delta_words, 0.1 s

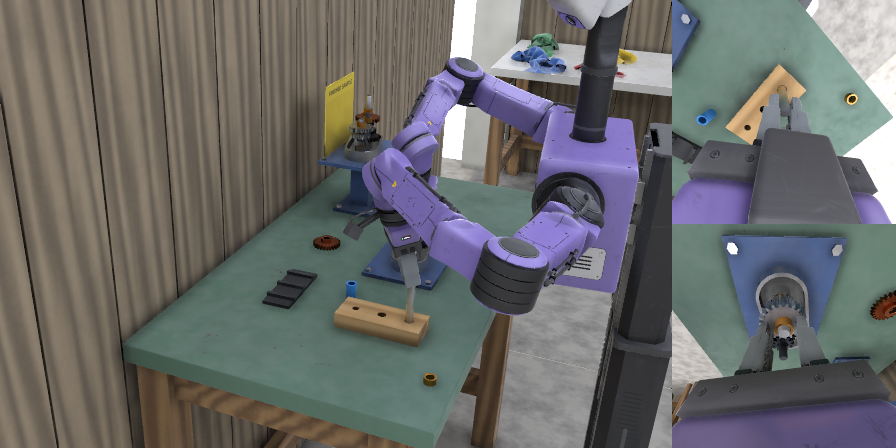R 179 699 1521, 5 97 24, -98 0 20, 32. L 153 681 1255, 24 97 3, 15 0 -99, 15. Base. Camera 807, 1 42 91, 100 -2 0

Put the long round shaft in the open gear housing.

R up 3 L up 4 tipaway 0 close 5
